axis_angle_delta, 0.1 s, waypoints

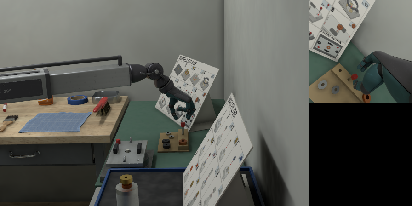R 885 -245 1004, 0 -1 -100, 89 -45 0, 33, tips 15 23 122, 24 72 123, 7 71 122, -8 32 78, -18 32 70. Base. Camera -135 -1651 1573, 51 81 -28, 84 -54 -4

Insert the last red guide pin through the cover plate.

position: 0.0 0.0 -0.1; gripper: 3.4; thumb: 0.0 -0.1 0.0; index: 0.0 0.0 0.1; ring: 0.0 -0.1 -0.1; little: 0.0 0.0 0.0
base: 0.0 0.0 0.0
